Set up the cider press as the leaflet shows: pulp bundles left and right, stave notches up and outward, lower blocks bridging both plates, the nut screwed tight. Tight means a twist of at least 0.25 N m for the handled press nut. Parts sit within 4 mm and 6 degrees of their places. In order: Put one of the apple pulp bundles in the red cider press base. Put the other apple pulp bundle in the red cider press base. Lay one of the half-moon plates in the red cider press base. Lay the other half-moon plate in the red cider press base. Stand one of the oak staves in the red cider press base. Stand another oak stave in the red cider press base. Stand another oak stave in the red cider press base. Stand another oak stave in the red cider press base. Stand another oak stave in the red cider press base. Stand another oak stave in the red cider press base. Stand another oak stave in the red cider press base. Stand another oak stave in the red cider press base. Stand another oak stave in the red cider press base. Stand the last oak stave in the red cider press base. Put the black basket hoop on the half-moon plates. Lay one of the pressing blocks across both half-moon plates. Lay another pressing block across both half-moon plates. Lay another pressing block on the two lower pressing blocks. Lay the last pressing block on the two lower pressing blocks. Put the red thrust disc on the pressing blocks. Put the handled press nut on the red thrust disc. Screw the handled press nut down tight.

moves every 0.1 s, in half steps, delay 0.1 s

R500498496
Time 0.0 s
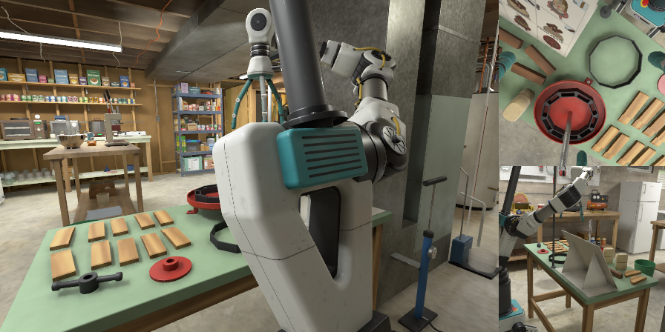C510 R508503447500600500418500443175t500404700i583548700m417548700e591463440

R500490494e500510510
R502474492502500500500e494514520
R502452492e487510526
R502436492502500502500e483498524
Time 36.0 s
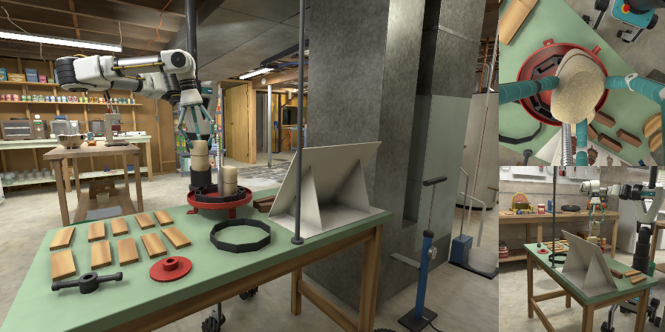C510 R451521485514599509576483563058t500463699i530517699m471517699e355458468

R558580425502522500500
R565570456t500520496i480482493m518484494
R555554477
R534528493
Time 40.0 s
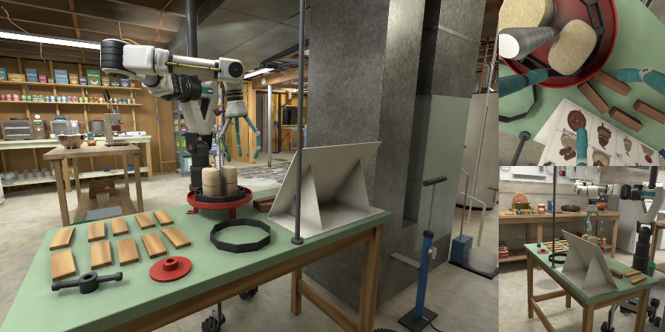C510 R495532480508600504579491561097t500445699i548528700m453527699e400450454

R636540579496490504500e672502520
R634542587496490504500
R630540593496492504500
R626540599496494504500
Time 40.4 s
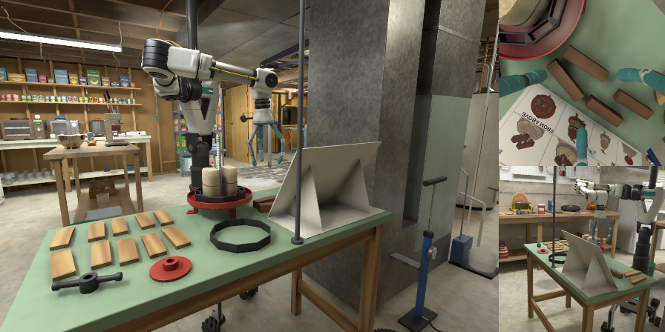C510 R517539492504600502575495566097t500445699i548528700m453527699e430450456

R622540603496496504500
R620542605496498504500
R615542609496498502500
R611544613496500502500
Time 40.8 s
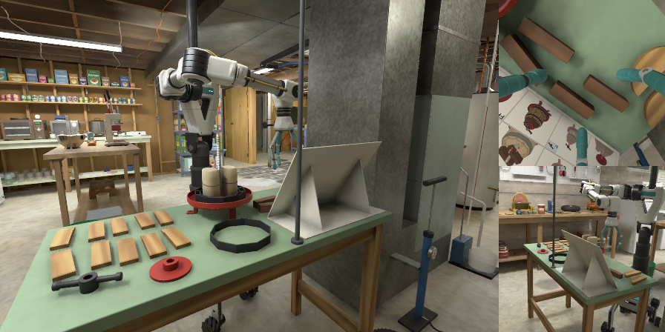C510 R538547509501600500574499567097t500445699i548528700m453527699e457454467

R607546615496500502500
R603550616496502504500
R599558616496504504500
R593568616496506504500
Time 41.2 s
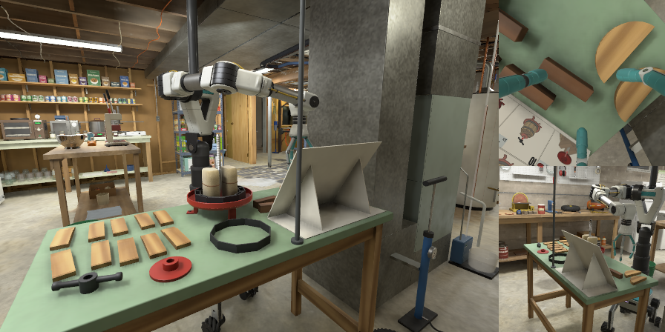C510 R556555527498600499574503567097t500445699i548528700m453527699e479460485

R582578608496506502500
R570586598496506502500
R552582575496506500500
R535568553496504500500
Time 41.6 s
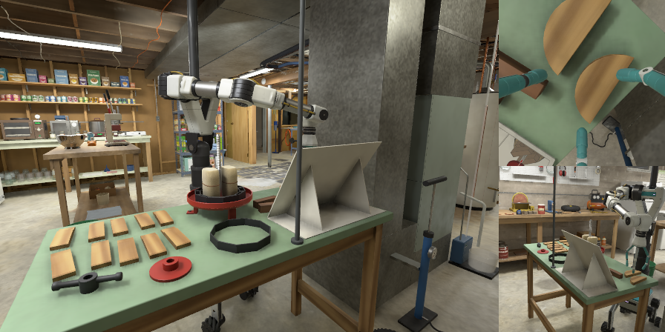C510 R569568545494600497576506564097t500445699i548528700m453527699e493470509

R519544530
hold
hold
R498500502
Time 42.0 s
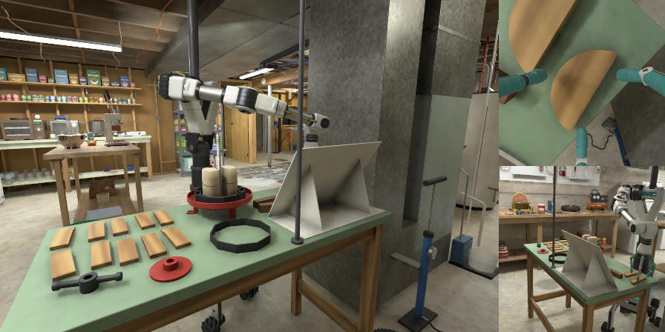C510 R573576550494600495577507563097t500445699i548528700m453527699e497477521

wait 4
R498498500
hold
hold
R498510500500498500500
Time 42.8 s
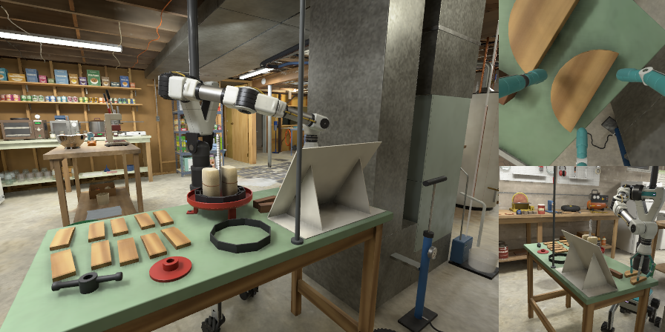C510 R573576550495600495577507563097t500445699i548528700m453527699e497477521

R498524498500496500500
R498534496500494500500
R498534498
R498522500
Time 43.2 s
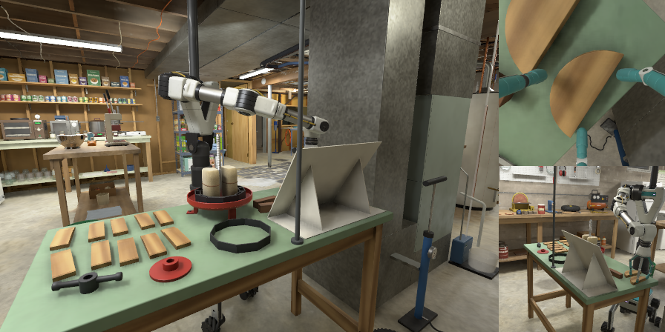C510 R573580549495600496576507565097t500445699i548528700m453527699e497479522

Rt500503500i498499500m503498500
Rt500509500i493496500m507496500
Rt500513500i490494500m511494500
Rt500512500i490494500m510494500
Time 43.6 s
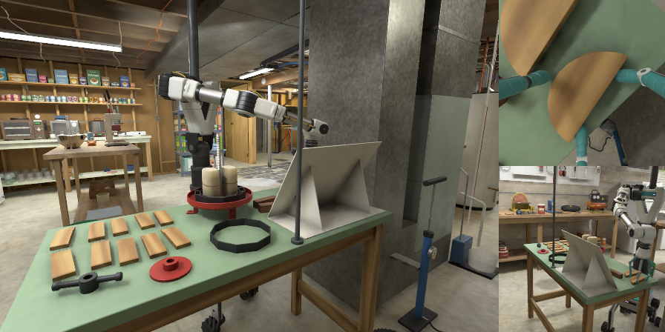C510 R572582549495600495575507566086t500452699i543525700m457525699e497481523

Rt500500501i490494500m500499500
Rt500503500i498497500m502497500
Rt500510498i493493498m510492498
Rt500519497i487490497m519488497
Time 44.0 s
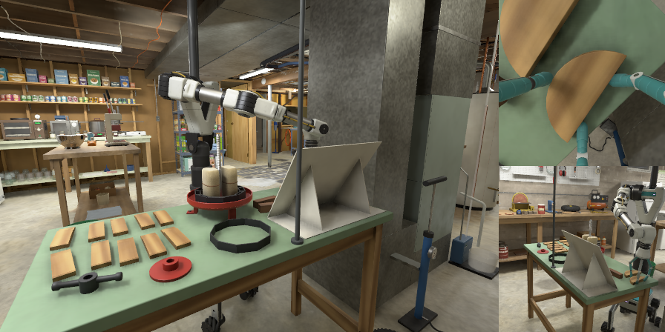C510 R572582549495600495575507566077t500454700i537523700m462523700e497481523

Rt500520497i483487496m520486496
R498486502500498500500t500520497i486486497m513486497
R496470500t500518497i492486497m506486497
R490436494500494500500i489489497m511488497
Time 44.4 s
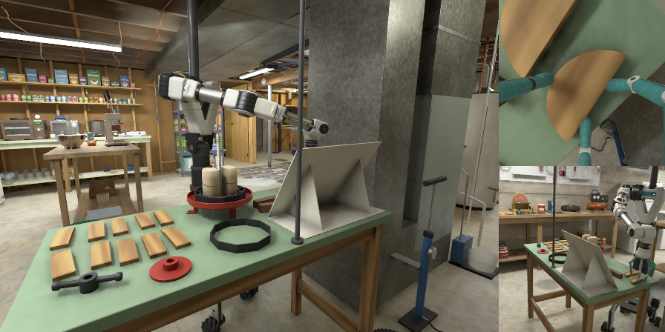C510 R572581549495600495575507566065t500455699i529522698m472522698e497481522

R478408485500490500500
R463382471500484502500
R449368459502480502500i492488498m509487497
R437364447502480502500e456408397
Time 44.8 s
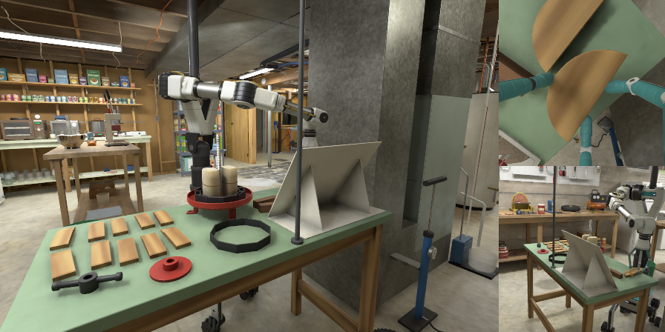C510 R569567546495600495571507570063t500455699i527522698m474522698e495472513

R431366440502484502500
R424372432502488502500
R420378430i494487497m508486497
R416382426
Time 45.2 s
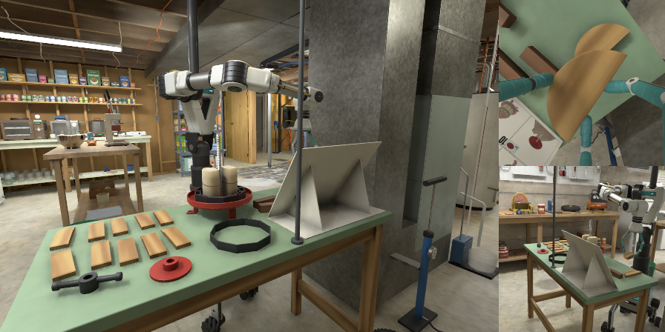C510 R558545535496600496564506577063t500455699i527522698m474522698e487457496

R412386426500502504500
R410388428500508504500
R406388432498514502500i494487498m507486497
R403386440498520502500
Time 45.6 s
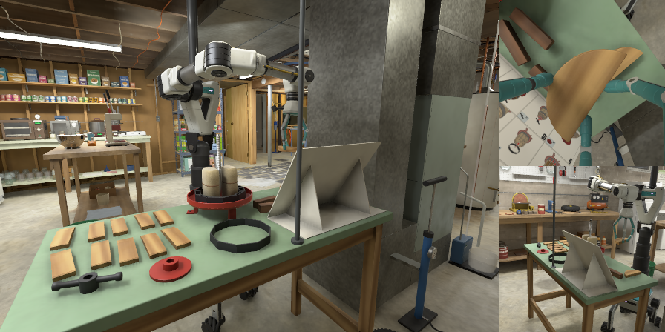C510 R543526523495600496565506576063t500455699i527521698m474522698e473445481

R401384448498524502500
R399386456500526502500i494487498m506485498
R397394460500524502500
R391418453500514502500
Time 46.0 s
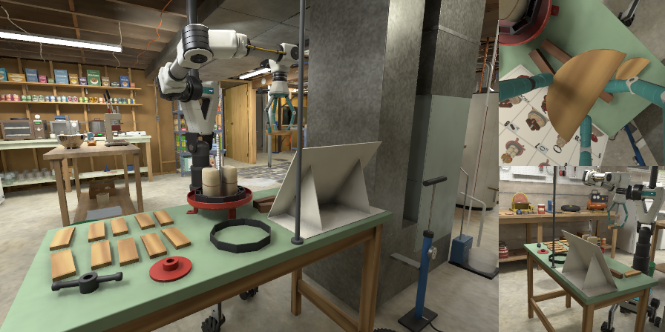C510 R527508513495600496574506567063t500454699i527521698m474521698e457435470

R389442443500502502500e385482453
R386470423500488502500i495486498m506485497e371500451
R386488407500480504500e363514453
R388498393500476504500e359524459
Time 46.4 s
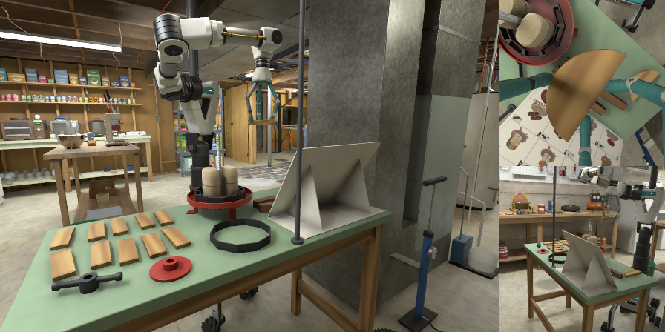C510 R508499502495600496575506566063t500454699i527520698m474521698e438431462

R391500387500476504500
R391500387500480502500
R387502391500486502500
R382510397500496502500i496486498m505485497
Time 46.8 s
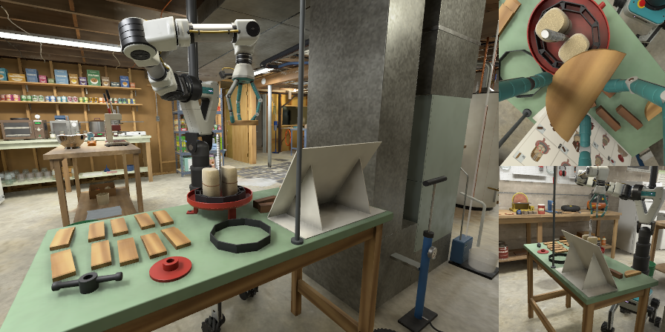C510 R490499483495600496566506575063t500454699i527520698m474520698e414436456

R380522407500504502500
R382544421498512502500
R387566439498518500500
R409594468498524500500m504485498
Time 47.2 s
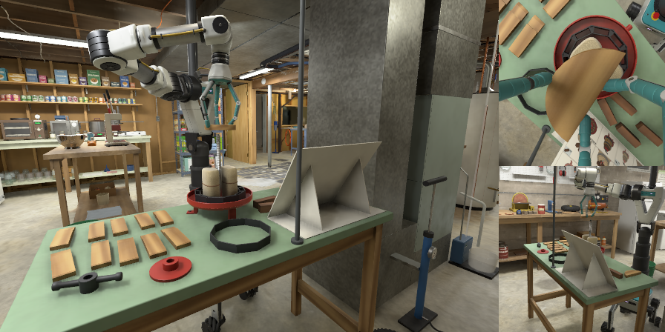C510 R470504467495600497567506574063t500453699i527519698m474520698e391444456

R436614495498530500500
R471626521498532500500e466530511
R499624538498534500500
R515600542498528500500
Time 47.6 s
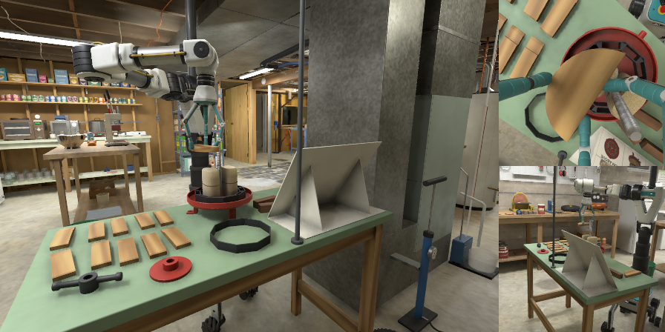C510 R460523466494600497578507562063t500453699i527519698m474520698e377452458

R517570538498522500500i497487499m503485498
R513538524
hold
hold
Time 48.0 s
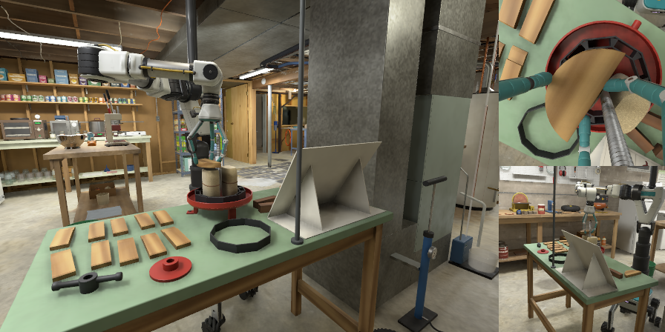C510 R463535471494600496585507552063t500453699i527519698m474520698e381453457

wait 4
R500496504i498486498
hold
hold
R508500506502500500500
R516506508
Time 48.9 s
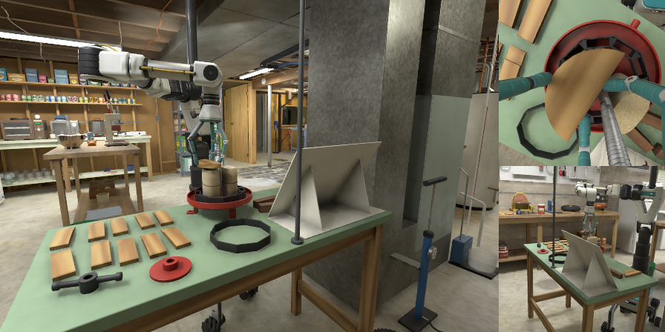C510 R463536471494600496585507552063t500453699i528519698m474520698e381453457

R518512510504502500500i498487498m502484498
R514514508
R506510506
hold
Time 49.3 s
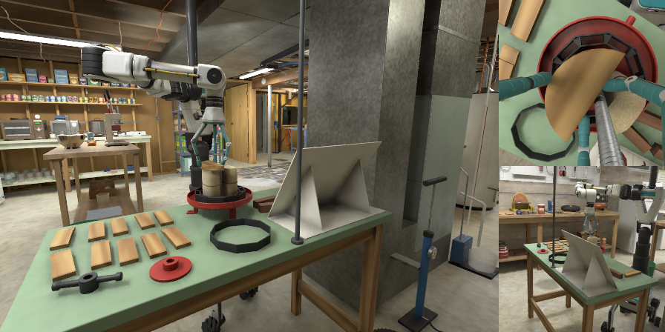C510 R465538472494600498586506551063t500452699i527519698m473519698e384453456

Ri490491497m510491497
hold
hold
hold
